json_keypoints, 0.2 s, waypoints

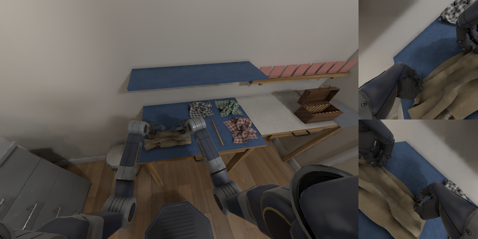R 541 -96 815, 0 5 -100, 99 14 0, 0, tips 16 43 122, 21 56 125, 5 57 124, -12 53 122, -27 55 109. L 561 80 815, 0 -5 -100, -99 14 -1, 0, tips 16 -43 123, 22 -56 125, 4 -55 124, -12 -51 122, -28 -53 109. Base. Head -9 49. Camera 110 -12 1443, 65 -10 -75, -15 -99 0
{"right": {"points": [541.9, -101.9, 934.3, 531.4, -97.1, 814.5, 551.2, -94.2, 814.5], "thumb": [16.0, 43.1, 121.8], "index": [21.2, 56.4, 124.5], "middle": [4.5, 56.8, 124.3], "ring": [-12.4, 53.1, 121.8], "little": [-27.1, 55.2, 108.8]}, "left": {"points": [561.6, 86.3, 935.0, 551.5, 81.5, 815.1, 571.3, 78.7, 815.2], "thumb": [16.1, -42.5, 122.6], "index": [21.6, -56.1, 125.4], "middle": [4.2, -55.0, 124.2], "ring": [-12.3, -50.9, 121.5], "little": [-27.6, -53.1, 109.1]}, "base": [0.0, 0.0, 0.000], "head": [-0.149, 0.850]}

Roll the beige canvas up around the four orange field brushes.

{"right": {"points": [542.8, -102.0, 937.6, 532.4, -97.1, 817.7, 552.2, -94.2, 817.8], "thumb": [16.0, 48.3, 119.7], "index": [20.7, 50.6, 122.5], "middle": [4.5, 56.4, 123.7], "little": [-27.0, 55.1, 108.9]}, "left": {"points": [561.7, 86.2, 937.3, 551.5, 81.6, 817.4, 571.3, 78.8, 817.5], "thumb": [16.7, -50.8, 119.4], "index": [20.9, -48.9, 123.1], "middle": [4.4, -53.9, 123.6], "ring": [-12.4, -51.2, 121.5], "little": [-27.5, -53.0, 109.1]}, "base": [0.1, 0.1, 0.000], "head": [-0.151, 0.850]}
